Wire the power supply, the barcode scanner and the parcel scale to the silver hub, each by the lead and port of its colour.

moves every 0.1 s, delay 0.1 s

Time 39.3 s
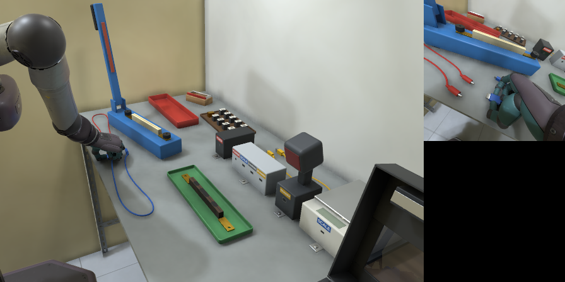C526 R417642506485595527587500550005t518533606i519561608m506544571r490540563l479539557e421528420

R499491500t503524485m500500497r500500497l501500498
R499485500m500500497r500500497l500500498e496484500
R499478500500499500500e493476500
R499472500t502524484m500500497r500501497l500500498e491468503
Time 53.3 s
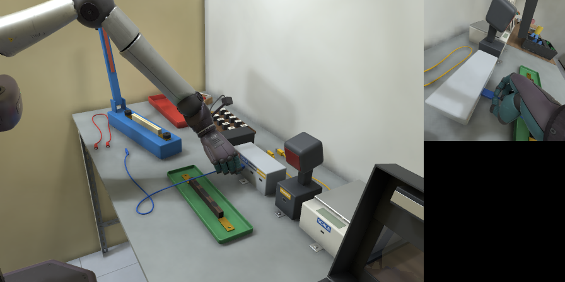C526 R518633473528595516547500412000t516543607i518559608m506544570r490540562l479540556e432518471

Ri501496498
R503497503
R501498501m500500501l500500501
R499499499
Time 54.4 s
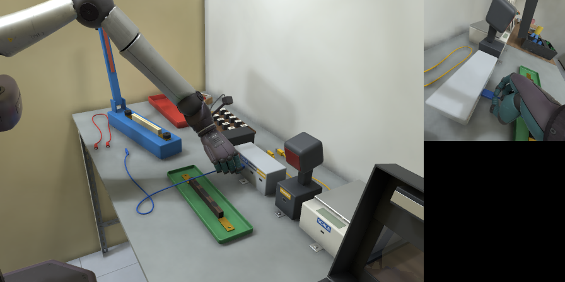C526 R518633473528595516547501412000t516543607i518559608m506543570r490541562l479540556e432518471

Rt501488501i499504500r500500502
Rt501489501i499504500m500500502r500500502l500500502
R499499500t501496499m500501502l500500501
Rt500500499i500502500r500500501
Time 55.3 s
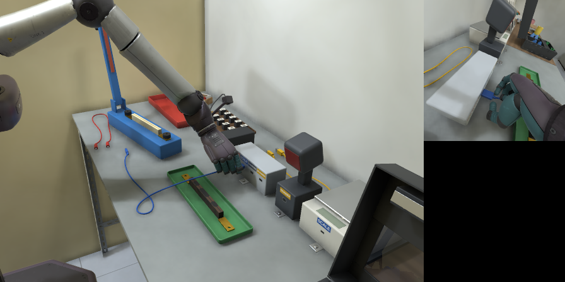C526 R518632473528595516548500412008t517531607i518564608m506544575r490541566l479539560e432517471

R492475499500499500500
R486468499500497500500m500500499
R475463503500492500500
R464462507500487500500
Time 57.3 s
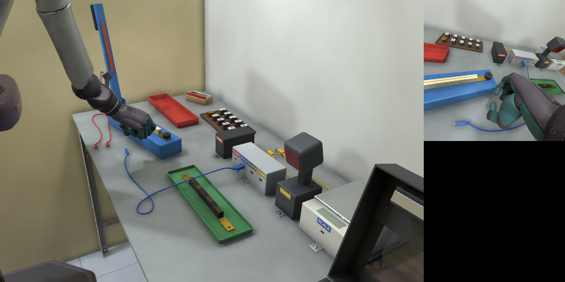C526 R440622504497595531599500510008t517531607i518563608m506544574r490541566l479539560e417494445

R472521512500487500500
R479515509500491500500
R488508505500495500500
hold
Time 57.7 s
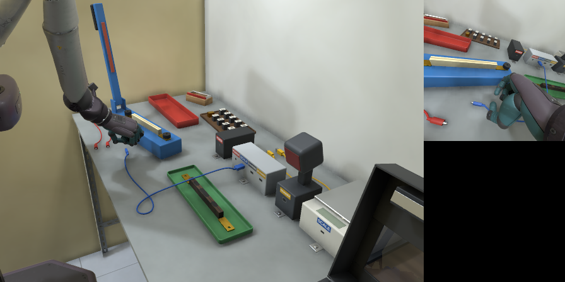C526 R432629507493595530597500523008t517531607i518563608m506544574r490541566l479539560e422502445

hold
hold
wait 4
R499507506501500497500
R499515513502500495500
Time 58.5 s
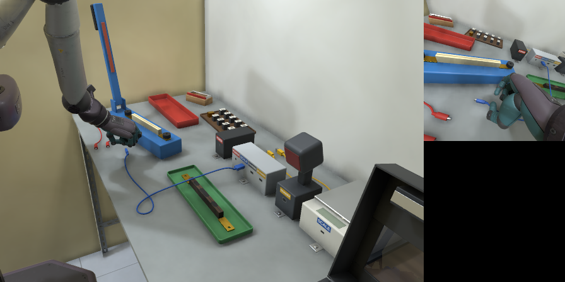C526 R432629507493595530597499523008t517531607i518563608m506544574r490541566l479539560e422503445

R499522520503499493500e522544506
R499523520503500492500e522545506
R499520515503500494500e516540505
R498517508
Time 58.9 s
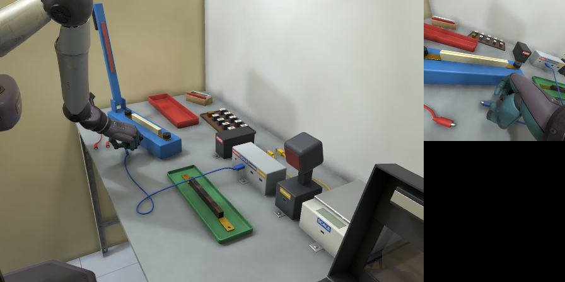C526 R432636514501594533597491524008t517531607i518563608m506544574r490541566l479539560e429517447

R499511502
hold
R498502499499500501500
R497502499499500502500
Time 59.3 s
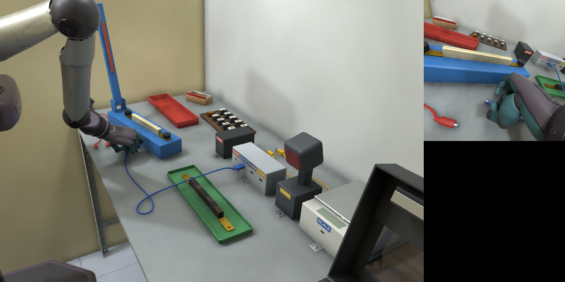C526 R432639514501594534597491523007t518532605i518563608m506544574r490541566l479539560e431520448

R496501498499500503500
R495502498499500503500t499498502
R495502498499500503500t499497503
R495503498498500503500
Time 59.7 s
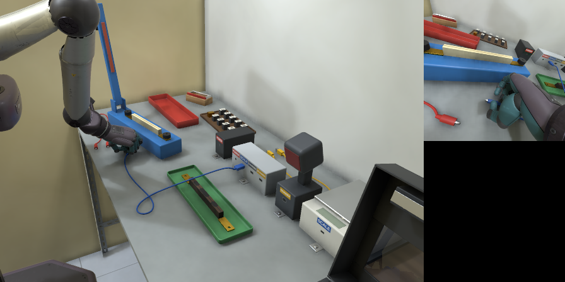C526 R431639514498594533597493523006t518533605i518563608m506544574r490541566l479539560e430519448

R495503498t499496503
R496504498499500502500t499496503
R496504498499500502500t499498502
R496503498499500503500t500501500
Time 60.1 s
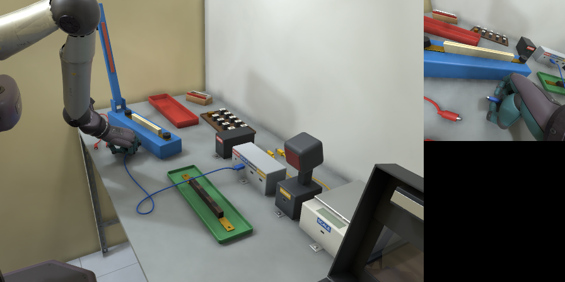C526 R429641513496595531597497524010t517529608i518563608m506544574r490541566l479539560e430519449

R496502498t500502499
R497502499499500502500
R497502499
R497502499
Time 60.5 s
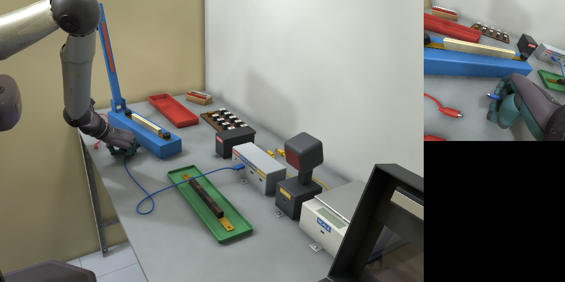C526 R429641513494595530597499524008t517530607i518563608m506544574r490541566l479539560e430519450

R498502499500500501500
hold
hold
hold
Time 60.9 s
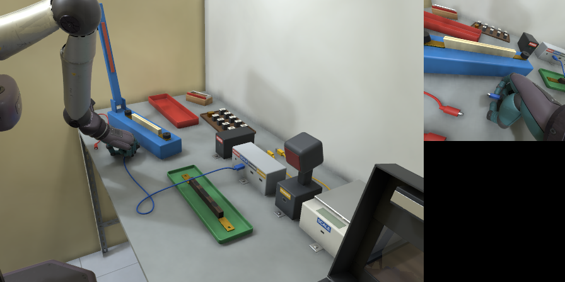C526 R428642513493595530597500524008t517531607i518563608m506544574r490541566l479539560e431519450

R499501500t500504500i500495500
hold
R499502499i500495500
Rt500502500i501495500
Rt500502500i501495500
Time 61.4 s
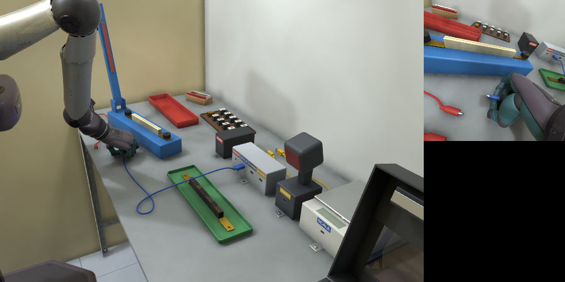C526 R428642513493595530597500524002t518534606i518559608m506544574r490541566l479539560e431519450

R499501500i501495500
R499499500t500502498i501496498
R499497500t501512493i502489492m500500498r500500498l500500498
R499492500t502520486i504482485m500500497r500500497
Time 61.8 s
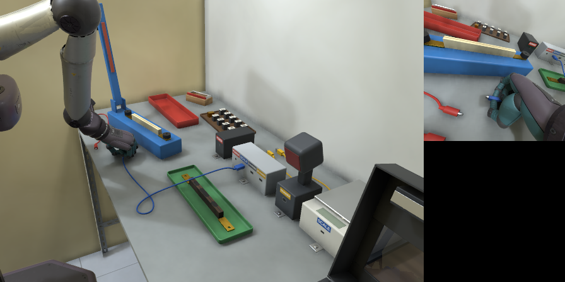C526 R428642513493595530597500524000t518535606i519555608m506544574r490541566l479539560e431519450

R499485500t502518489i503484488m500500497l501500497
R499477500t501515492i502485491m500500497r500500497l501501497
R499472499t501511495i502489494m500500497r500500497
R499470499m500500497l501500498
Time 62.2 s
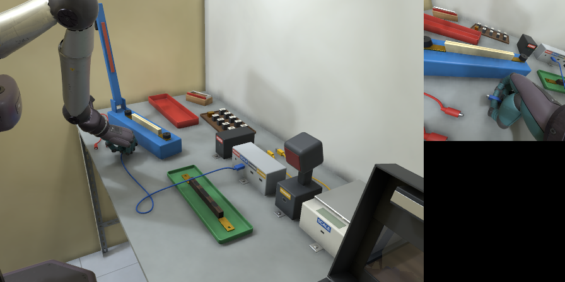C526 R428637513493595530597500524000t518536606i519555608m506544570r490541562l479540556e428512450

R499472500i502489493m500500497r500500497l500500498
R499478500
R500484500m500500497r500501497l500500498
hold
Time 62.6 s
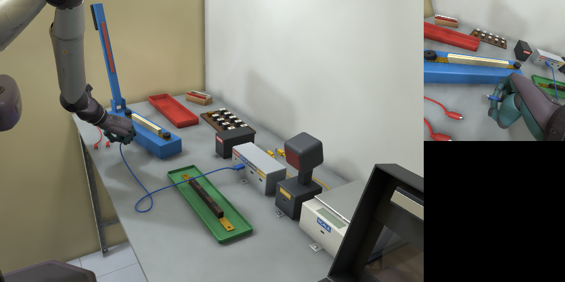C526 R428628513493595530597500524000t518536606i519555608m506544567r490541559l479540554e424503450

Rm500500497l500501498
Rm500501498r499501498
R499499500
hold
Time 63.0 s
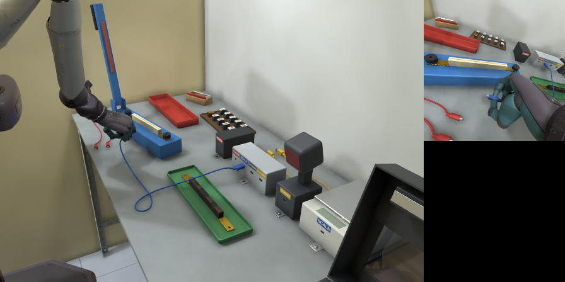C526 R428627513493595530597500524000t518536606i520555608m506545563r490542556l478541551e423502450

hold
R501502500499497500500
R503505501499494500500
R505513501499491499500e505513494
R506520501499491499500e509521493
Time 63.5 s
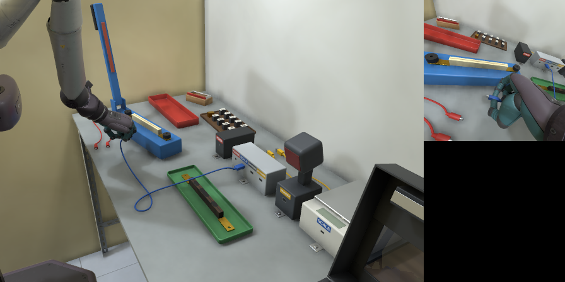C526 R429629513491595529596500529000t518536606i520555608m506545563r490542556l478541551e423503450

R504526500e513528494
R502527500e514530498
R499525500e513527499
R499520500e510523500
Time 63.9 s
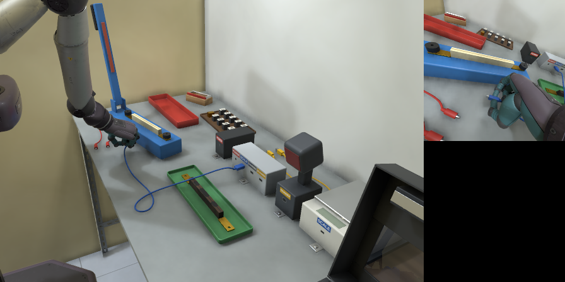C526 R430637513490596528594500534000t518536606i520555608m506545563r490542556l478541551e428512448

R499515500e507517500
R500510499e504511500
Re502506500
R499502500
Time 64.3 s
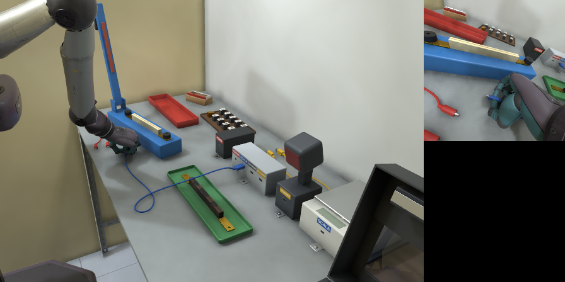C526 R430641513490596528594500534000t518536606i520555608m506545563r490542556l478541551e429517448

R499500500
hold
hold
R499500499500499500500t501508496i501491494r500501500l500501500
R499499499t500503499i500497498l500501500
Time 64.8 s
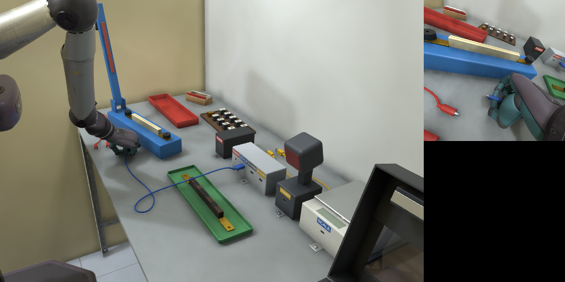C526 R430642513490596528594500534000t518536606i520555608m506545563r490542556l478541551e430517449

R500495499t500499500i500501500r500499500l500499500
R500489500t500497500i500503500r500499500l500499500
R500479500t500494501i500505500
R499471499t500493500i499508499m500499505r500500503l501498502
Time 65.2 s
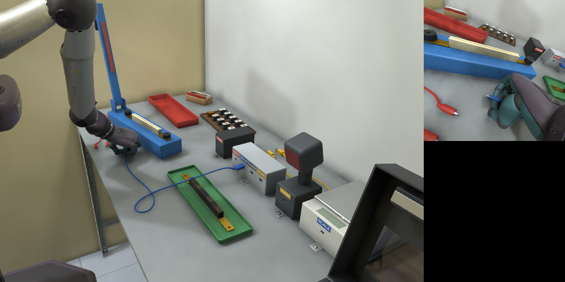C526 R430640513490596528594500534002t518534606i519557608m506545563r490541556l478541551e428514448

R501468495500498500500t500497500i499506500m500498507r500499503l501499505
R504471490501496501500i499503500m500498507r500499507
R505481487501495501500m500500506l501500503
R505490485501495501500t500501500r500500504
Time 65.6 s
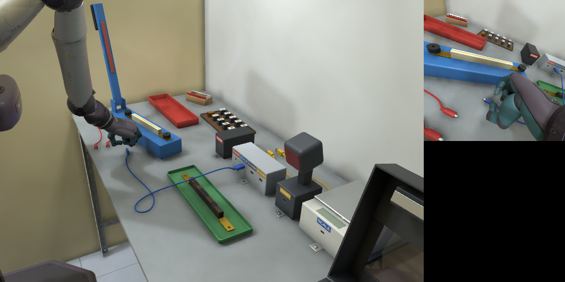C526 R431630512489595528593500537008t518530606i518563608m506543570r490540561l478540556e422503445

R503497490m500501503r500500502l500500502
R502499494r500500502l500500502
Rr500500502
Rl501500502
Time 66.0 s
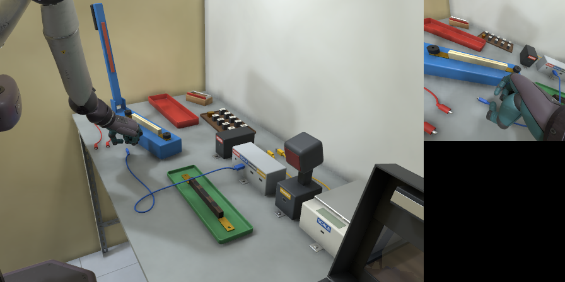C526 R432629508487595528592500540008t518531606i518563608m507544574r490540566l478539559e420502441

hold
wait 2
R495507505500504500500
R491514511500509499500
R487521515500513499500e523530525
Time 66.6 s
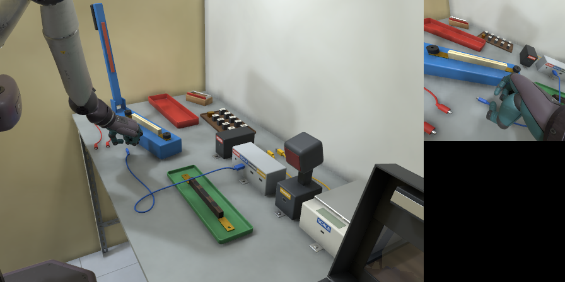C526 R432630509488595528592500538008t518531606i518563608m507544574r490540566l479539560e423504443

R487523515500514499500e524533525
R490521509500511500500
R493518504
R497511501
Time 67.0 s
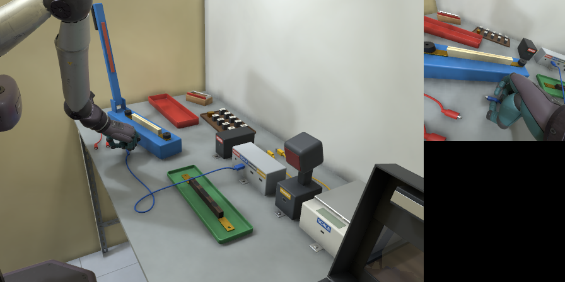C526 R428638514493595530597500524008t518531606i518563608m507544574r490540566l479539560e429514450

hold
R501501501
R502501501
R504501502
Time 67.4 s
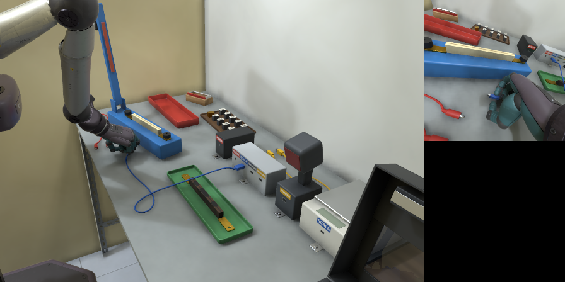C526 R429639514493595530597500524007t518531606i518562607m507544574r490540566l479539560e430516450

R504501502
R504501502
R503502502i499502502
R502503502i499503502
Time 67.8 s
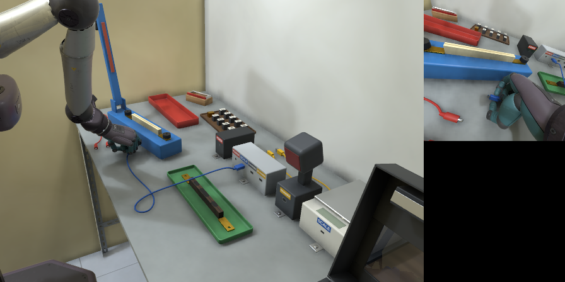C526 R430639514493595530597500524007t518531606i518562607m507544574r490540566l479539560e430516451

R502503501i499502502
R502503501
R503502501
R502502501i500499499
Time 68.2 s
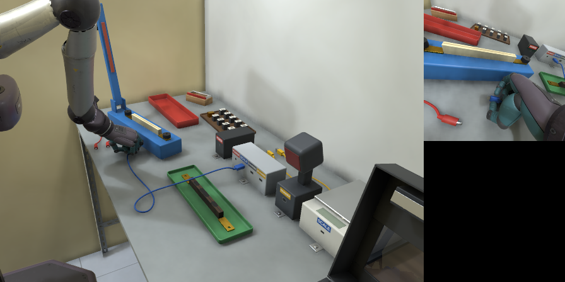C526 R431640515493595530597500524008t518531606i517564609m507544574r490540566l479539560e430517451

R502503501
hold
R501502500
R501501500
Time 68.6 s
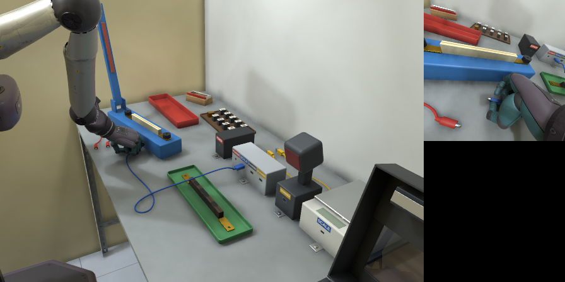C526 R432641515493595530597500524008t518531606i518564608m507544574r490540566l479539560e431518451

hold
hold
hold
R499500500t500505500i501495500
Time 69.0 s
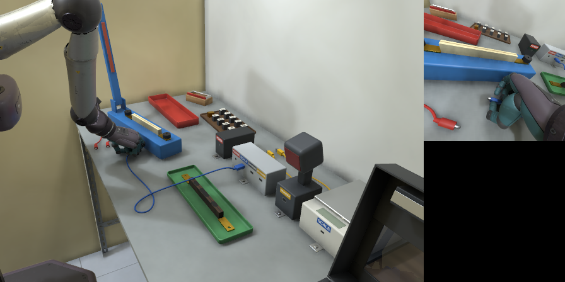C526 R432642515493595530597500524008t518531606i518564608m507544574r490540566l479539560e431518452

R499501500
Ri501495500
Rt500499500i501495500
Rt499497500i500495500
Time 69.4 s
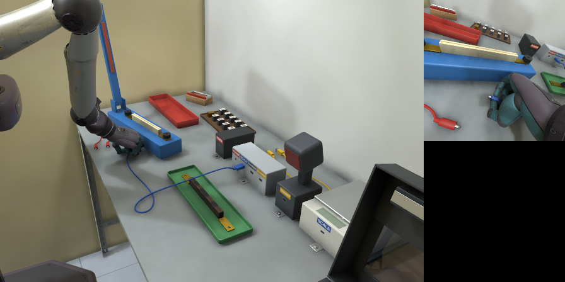C526 R432642516493595530597500524002t518535607i519558608m507544574r490540566l479539560e431518452

Ri500495500
R499499499i500495500
R499496499t501509496i502492495m500500499r500500499l500500499
R499491499t502519490i503486489m500500497r500500497l500500497
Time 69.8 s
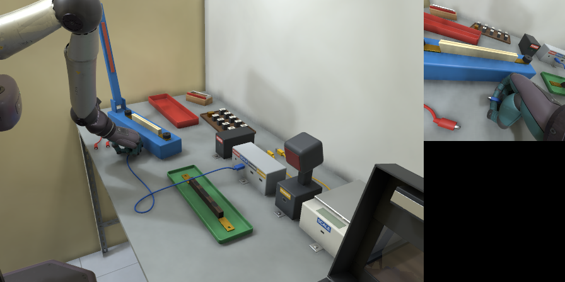C526 R432642515493595530597500524000t517533606i519552608m507543574r490540566l479539559e431518452

R499485500t504526484i505481483
R499477500t503522486i504481484m500500497r500500497l501500497
R499472500t503520489i504482487m500500497r500500497l501501498
R499470500t502515491i503486490m500500497l501501498
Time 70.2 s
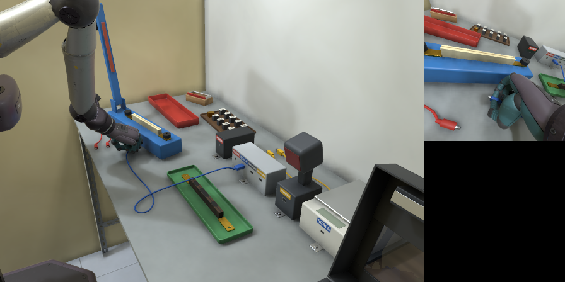C526 R432637515493595530597500524000t517535606i519553608m507544570r490540562l479539556e428511452

R499472499t502512493i503488492m500500497r500500497l500500498
R499478500m500500497l500500498
R499485499m500500497r500501497l500500498
R500491500
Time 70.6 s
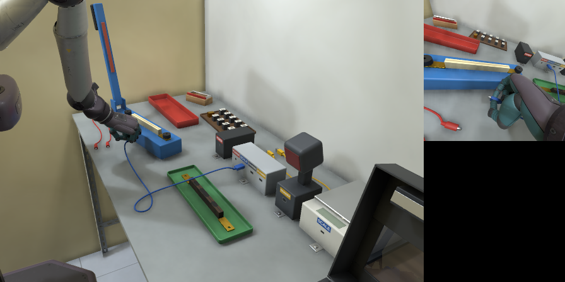C526 R432628515493595530597500524000t517535606i519553609m507544566r490540559l479540554e424502452

Rm500500497r500501498l500501498
R499498500
Rm500501498r500501498
hold
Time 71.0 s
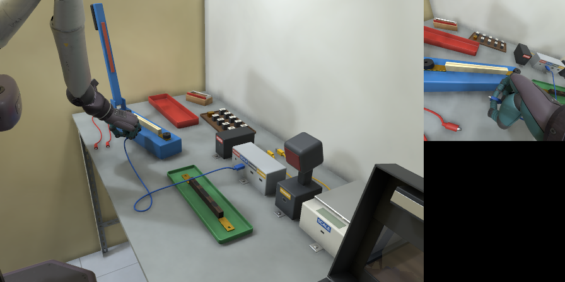C526 R432627515493595530597500524000t517535606i519553609m507544563r490541557l478541551e423501452

hold
R497501492r499502499l500501499
R495503485499501500500e499505487
R493510477499502500500
R493517474499503500500
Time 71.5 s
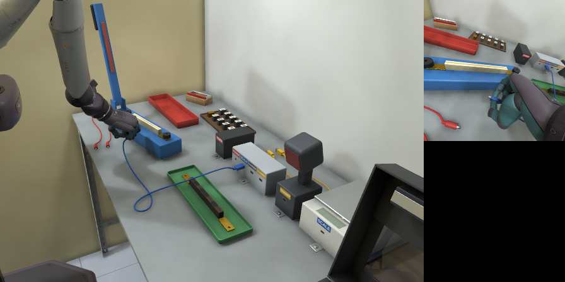C526 R431627513493595530597500523000t518535606i519553609m507545563r490543555l478542550e423502449

R494525480
R496529488
R498528495
R499524498
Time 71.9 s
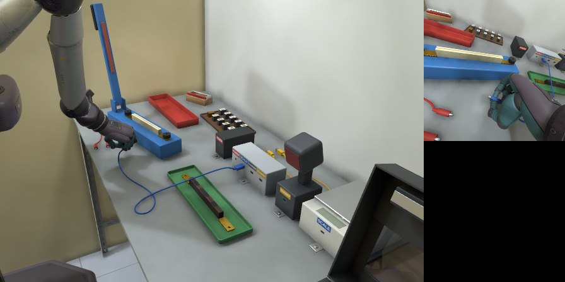C526 R430637507493595529598500521000t518535606i519553609m507545563r490543555l478542550e427512444

R499517499
R499512500
R499507500
hold
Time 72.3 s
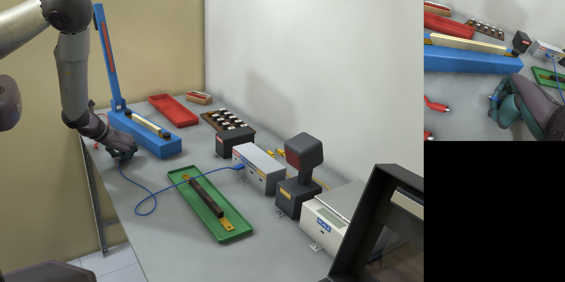C526 R430641506494595529598500521000t518535606i519553609m507545563r490543555l478542550e429518444

hold
Rt501515492i503486490
R499500500499500500500t502517490i504484488
Rt502520488i504482486
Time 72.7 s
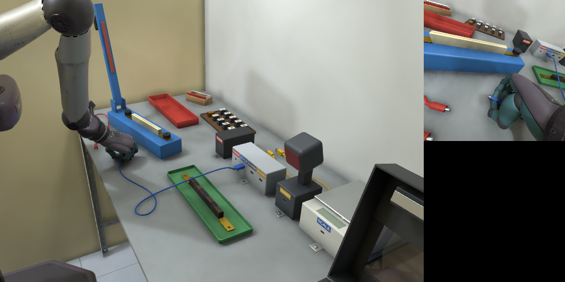C526 R430642506494595529598500521000t518535606i519553608m507545563r490543555l478542550e429518444

Rt503522486i505480484
Rt503524484i505478482
Rt501513493i502488492
Rt500499500i500499500
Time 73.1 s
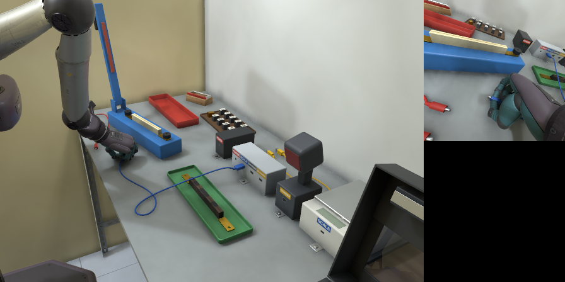C526 R430642506494596528598500521000t518535606i519553608m507545563r490543555l478542550e429517445

Rt500497500i499502500
Rt500495500i499505500
Rt500493500i499511499m500499503r500499502l500499501
Rt500495500i499511499m500499506r501497504l501498505
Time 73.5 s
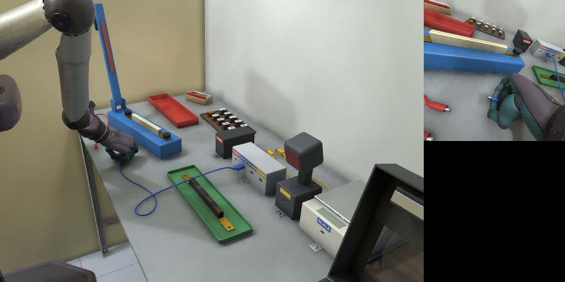C526 R430642507494596528598500521005t517531606i519556608m507545563r490543555l478542550e429518445

Rt500499500r500498504l500498504
Rt500502500i499501500m500500506r500499507l501498506
Rm499500506r500499505
Rt500502500i500498500r500499504l501499504
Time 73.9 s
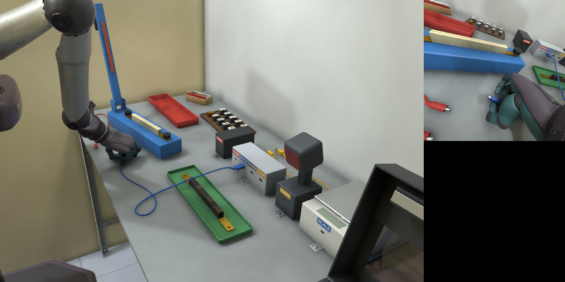C526 R430642507494596528598500521010t518529606i518565607m507543570r490541562l478539556e429518445

R499497500t500501500m500500503r500500502
R499492500501501499500i500499500r500500502
R499483500
R499473499
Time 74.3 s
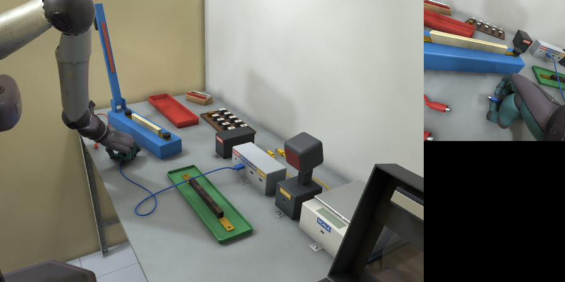C526 R430641507494596529598500521008t517530606i518564608m506543574r490540565l479539559e428516445

R500468495500499500500
R502469489
R503477483501498501500
R504487481
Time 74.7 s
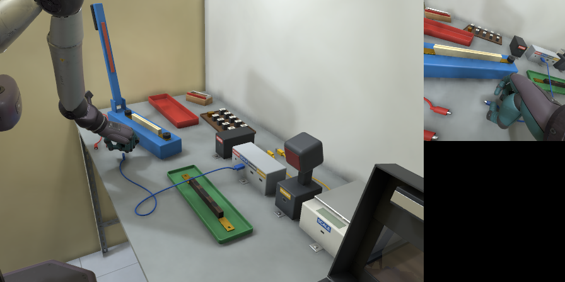C526 R430631505494596529598500521008t517530606i518564608m507543574r490540566l479539559e422504443

R503495484502498500500
hold
R500500496
hold
